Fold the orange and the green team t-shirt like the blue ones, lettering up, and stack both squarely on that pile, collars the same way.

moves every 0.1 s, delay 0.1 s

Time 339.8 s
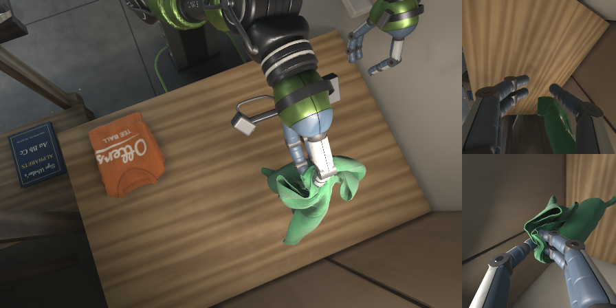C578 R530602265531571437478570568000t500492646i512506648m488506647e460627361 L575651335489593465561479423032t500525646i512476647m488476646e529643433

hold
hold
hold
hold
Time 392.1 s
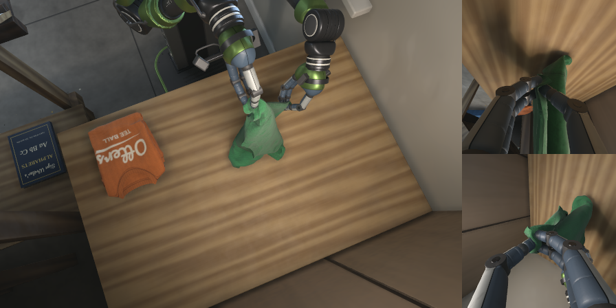C578 R511645309529575441463566566000t500489645i512502647m488503646e439677387 L542703330462587468549490413000t500507646i512497648m488496647e523679440

R502493488500502498500 L518476500498496489500
R502493486500502498500 L519474497498496489500
R503493484500502498500 L519473494498496489500
R504492483500502497500 L520472491497496489500
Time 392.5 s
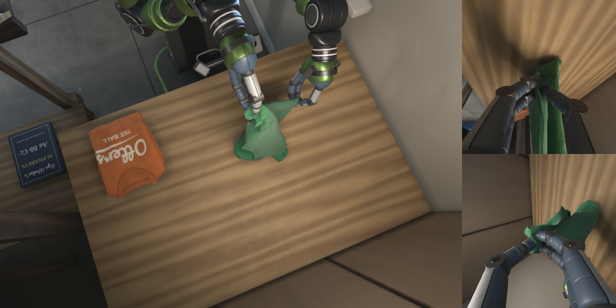C578 R512643305529575441465566567000t500489645i512502647m488503646e442676384 L549696330474590465551482416000t500507646i512497648m488496647e523679439

R505491481500502497500 L520471489497496489500
R505491480500502497500 L520470487497497489500
R505490479499502498500 L520469485498497489500
R506490478500503498500 L520468483498496489500
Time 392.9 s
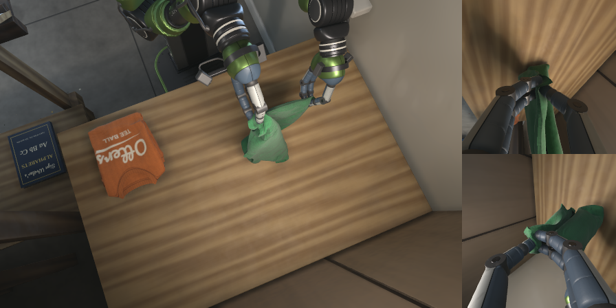C578 R514641298530574440469567568000t500489645i512502647m488503646e446674379 L556687326486591462552474419000t500507646i512497648m488496647e525678433

R506489477 L519468481498496489500
R507489476500502498500 L519468479498496489500
R506490476500502498500 L518469478498497490500
R507489476499502497500 L518469477498497490500
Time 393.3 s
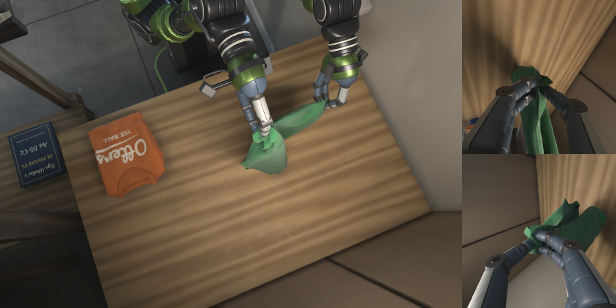C578 R516638290529574439472567568000t500489645i512502647m488503646e450671374 L562677320498591460552466421000t500506646i512497648m488496647e528676424

R507490476499502497500 L518469477497497490500
R507489476500502497500 L518470476497497491500
R507489476500502497500 L518471476498497491500
R507489477500502498500 L517472476498497492500
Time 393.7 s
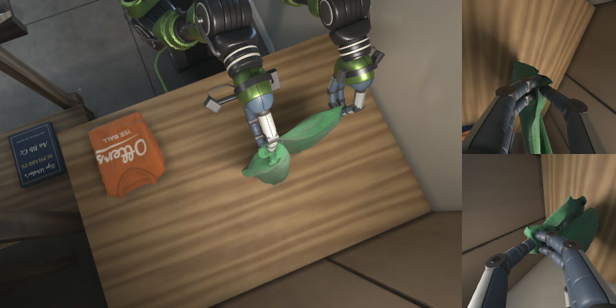C578 R519635282530573439475568569000t500489645i512502647m488503646e454668368 L569668312509590457550459424000t500506646i512497648m488496647e531672415

R507490477500503498500 L516473476498497492500
R506490478500503498500 L515474477498497492500
R506491479 L514475478498497493500
R506491480500502497500 L513476479498498493500
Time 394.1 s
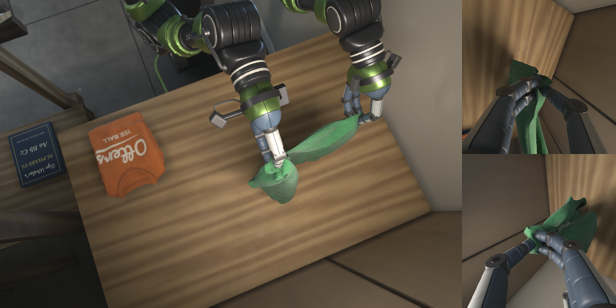C578 R521632275530573438479568570000t500489645i512502647m488503646e457664363 L575659304518588456549453426000t500506646i512497648m488496647e533668406

R506492481500502497500 L512478480498498494500
R505491482499502497500 L511480481499498494500
R504492484499502498500 L510481482499498495500
R504493486500502498500 L508483484499498495500
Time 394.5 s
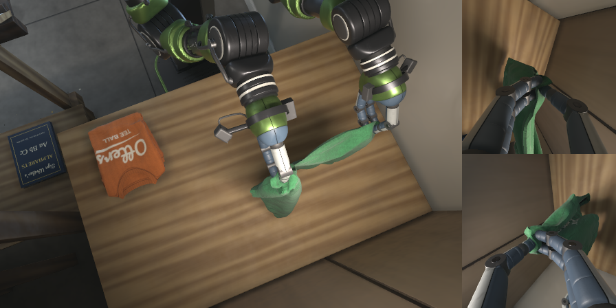C578 R524629268531572437482569570000t500489645i512502647m488503646e460661359 L579652297525586456547449428000t500506646i512497648m488496647e535664400

R504494488500502498500 L507485486499499496500
R503495490500502498500 L506486488499499496500
R502495492500502497500 L505489491499499497500
R501496494500502497500 L504490493
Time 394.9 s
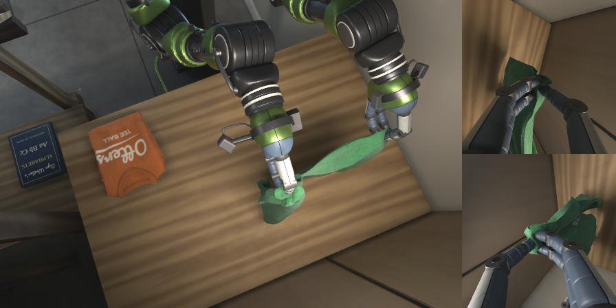C578 R525628264531571437485569571000t500489645i512502647m488503646e461659357 L582648292530585456546447429000t500506646i512497648m488496647e536661395

R501497496500502498500 L502493496499499498500
hold
R500499500500501499500
hold
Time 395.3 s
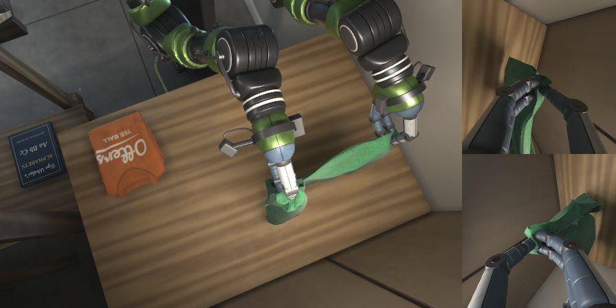C578 R526627262531571436488569571000t500489645i512502647m488503646e462658356 L583646290532584455545445430000t500506646i512497648m488496647e536660394

hold
hold
hold
hold
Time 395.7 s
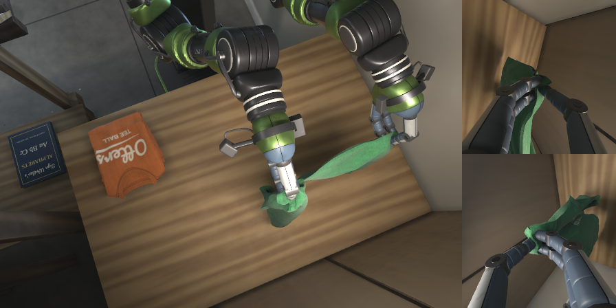C578 R526627262531571436489569571000t500489645i512502647m488503646e462658356 L583646290532583455545445430000t500506646i512497648m488496647e536660394

hold
hold
hold
hold
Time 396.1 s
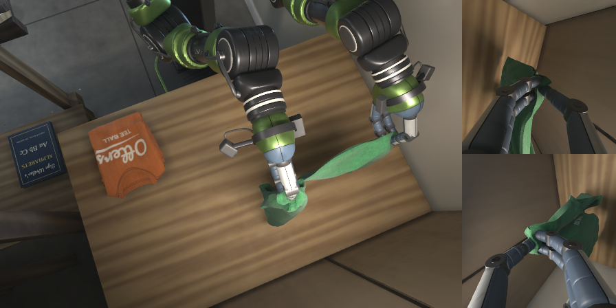C578 R526627262531571436489569571000t500489645i512502647m488503646e462658356 L583646290532583455545445430000t500506646i512497648m488496647e536660394

hold
hold
hold
hold
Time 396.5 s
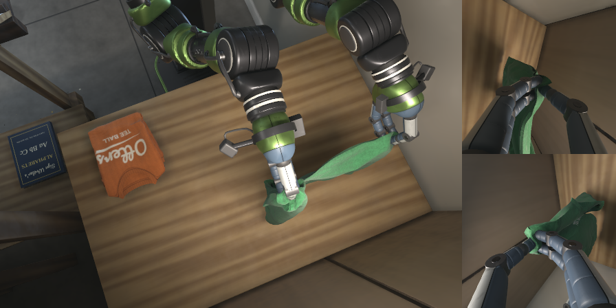C578 R526627262531571436489569571000t500489645i512502647m488503646e462658356 L583646290532583455545445430000t500506646i512497648m488496647e536660394

hold
hold
hold
hold
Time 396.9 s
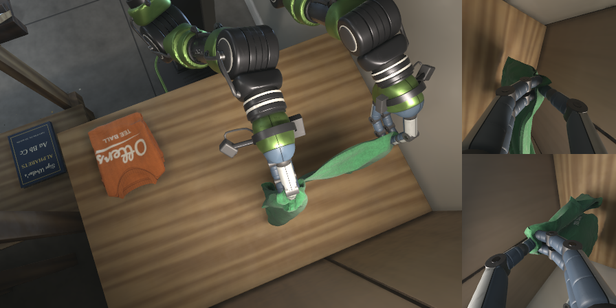C578 R526627262531571436489569571000t500489645i512502647m488503646e462658356 L583646290532583455545445430000t500506646i512497648m488496647e536660394

hold
hold
R496499500500501500500 L498496497500501500500
R493500498 L497493493499502501500
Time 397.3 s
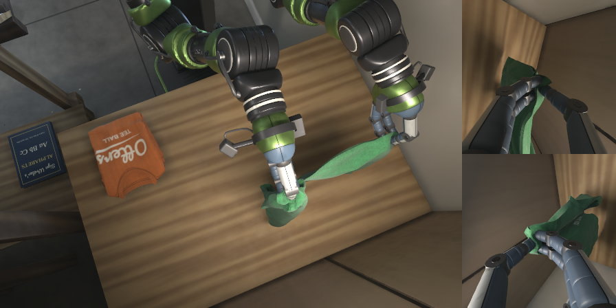C578 R526627262531571436489569571000t500489645i512502647m488503646e462658356 L583646290532583455545445430000t500506646i512497648m488496647e536660394

R490500496500502501500 L495490489498503501500
R489501495500502501500 L494489487497503501500
R487501495501503501500 L494488486497503501500
R486502494 L493487485497504502500
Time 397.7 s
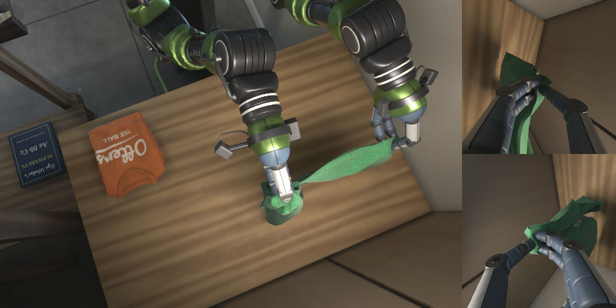C578 R523628260529571436490569572000t500489645i512502647m488503646e461658356 L581643286530583452544444430000t500506646i512497648m488496647e537658391

R485502494501503501500 L493486484497504502500
R485502494501503501500 L492486483497504502500
R485502494500503501500 L492485482496504502500
R484502493500503501500 L492484481496505502500
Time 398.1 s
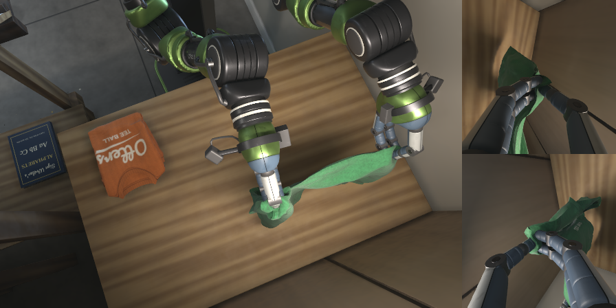C578 R518629258526572436491568573000t500489645i512502647m488503646e460659355 L579638280526582448542443430000t500506646i512497648m488496647e537655388

R484502493501503501500 L492484481496505502500
R484502493501504501500 L492484481496505502500
R484502493 L492485481496505502500
R484502493501504501500 L492484481496505502500
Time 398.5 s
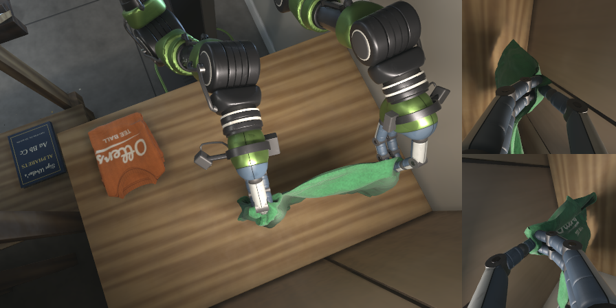C578 R513630255523573436493567574000t500489645i512502647m488503646e458659354 L577634273521580444540441430000t500506646i512497648m488496647e538651384

R484502493 L493485482496504502500
R486502494501503501500 L493485483496504501500
R487501494500503501500 L493487484497504501500
R487501495 L493487486497504501500
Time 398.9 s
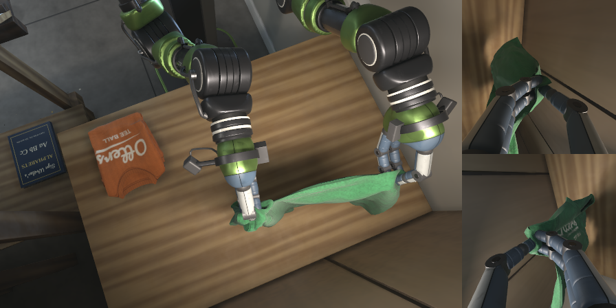C578 R508631253520574436495566575000t500489645i512502647m488503646e457659353 L575629267517578440537438431000t500506646i512497648m488496647e539647381

R488501495500502500500 L494489487497503502500
R490501496501502500500 L495490489497503501500
R493500498 L497492493
hold
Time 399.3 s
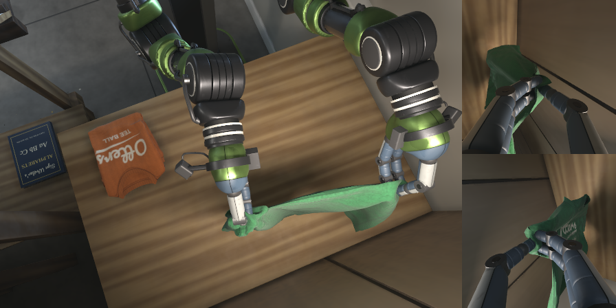C578 R505631251519574436496566575000t500489645i512502647m488503646e456659352 L573626263513577437536437431000t500506646i512497648m488496647e539644378

hold
hold
hold
hold
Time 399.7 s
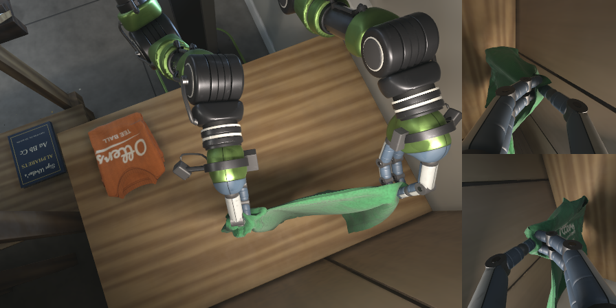C578 R505631251518575436496566575000t500489645i512502647m488503646e455659352 L573626262513576437535437431000t500506646i512497648m488496647e539644378

hold
hold
hold
hold
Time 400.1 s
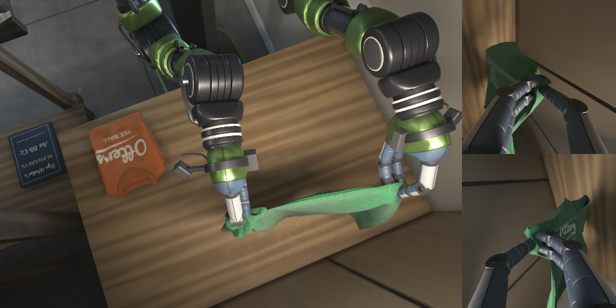C578 R505631251518575436496566575000t500489645i512502647m488503646e455659352 L573626262513576437535437431000t500506646i512497648m488496647e539644378

hold
hold
hold
hold
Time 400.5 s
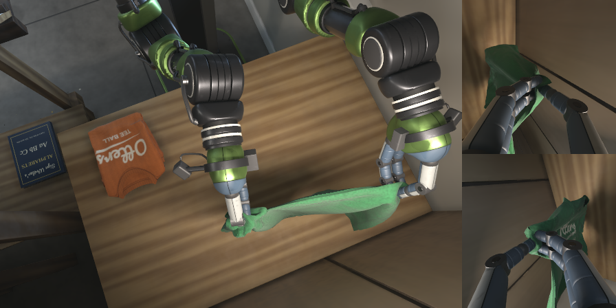C578 R505631251518575436496566575000t500489645i512502647m488503646e455659352 L573626262513576437535437431000t500506646i512497648m488496647e539644378

hold
hold
hold
hold
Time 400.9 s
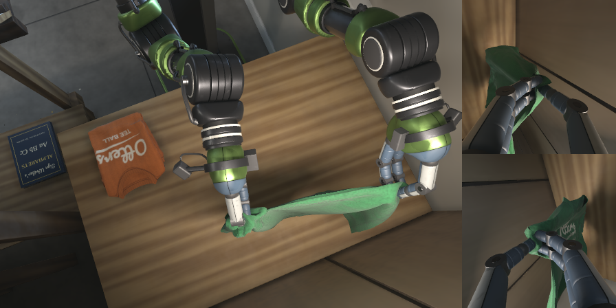C578 R505631251518575436496566575000t500489645i512502647m488503646e455659352 L573626262513576437535437431000t500506646i512497648m488496647e539644378

hold
hold
hold
hold
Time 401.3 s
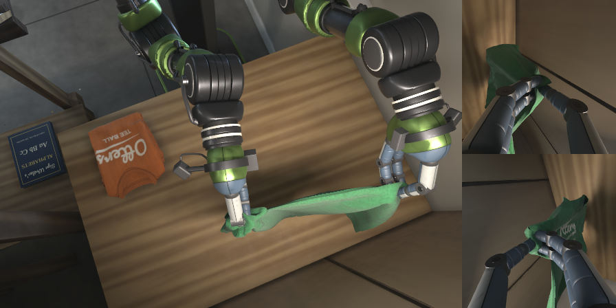C578 R505631251518575436496566575000t500489645i512502647m488503646e455659352 L573626262513576437535437431000t500506646i512497648m488496647e539644378

hold
hold
hold
hold
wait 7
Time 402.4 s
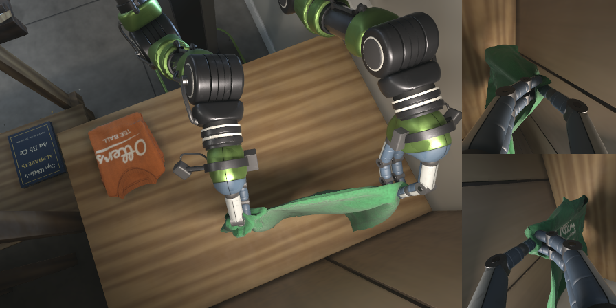C578 R505631251518575436496566575000t500489645i512502647m488503646e455659352 L573626262513576437535437431000t500506646i512497648m488496647e539644378

hold
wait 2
R501500493 L500500493500499500500
R503500484499501500500 L501501485
R504501479 L502502480499498499500
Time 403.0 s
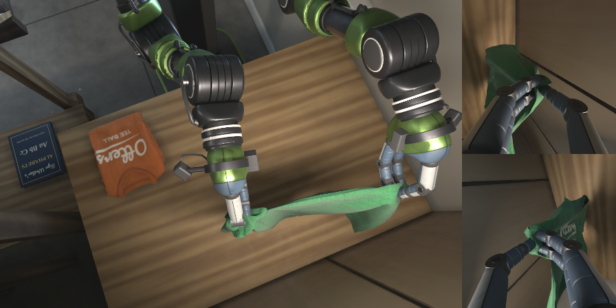C578 R505632249518574436496566575000t500489645i512502647m488503646e456658351 L573626261514577437536437431000t500506646i512497648m488496647e539643377

R503502479499502500500 L502503480
R502504483500502500500 L502505484498498498500
R502503488 L501505488
R502504492 L501506493498498498500
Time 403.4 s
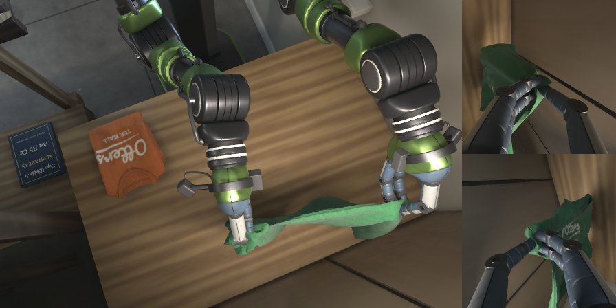C578 R506633242517574435498566575000t500489645i512502647m488503646e457655348 L574628254516576437536436433000t500506646i512497648m488496647e539640375

R501504496499501500500 L500506496
R500506500 L499508500499498499500
R499507504500502499500 L499509504
R499510509 L498511509500498499500
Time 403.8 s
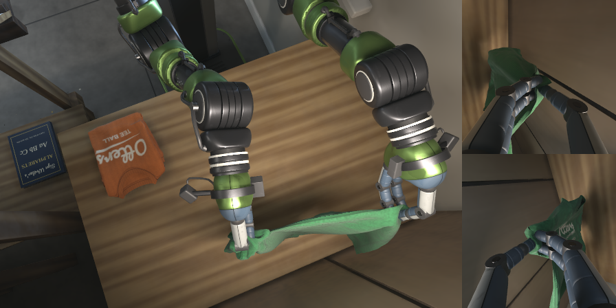C578 R507635241516574435499566575000t500489645i512502647m488503646e457656348 L574630253518575436537435434000t500506646i512497648m488496647e538641375

R498511513 L497512513
R498512516500501499500 L496514516500498498500
R496513518500501499500 L496516518
R496516520501502499500 L496517521501498499500
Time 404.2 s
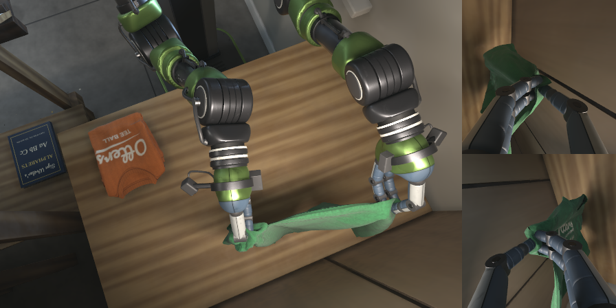C578 R506639245516574435501566575000t500489645i512502647m488503646e455659352 L573635257521574436537434435000t500506646i512497648m488496647e537646379

R495518523 L496520524
R496521527502501499500 L495522527502498499500
R495522531 L494524531
R494523534502501499500 L493525534502499499500
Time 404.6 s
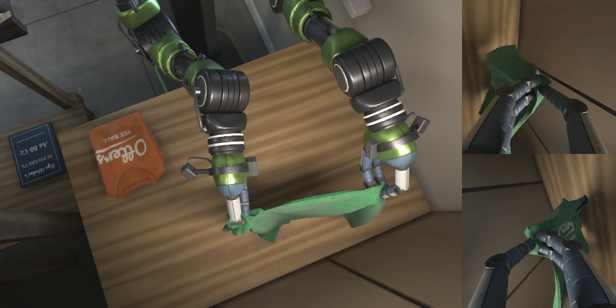C578 R505645253516575436502565576000t500489645i512502647m488503646e452664359 L572642265522575438538435434000t500506646i512497648m488496647e534653385

R493525536 L493527537502499500500
R493526537502502500500 L493528537502498500500
R494527537502502500500 L493529537502498500500
R494527537502502500500 L493529536502498499500
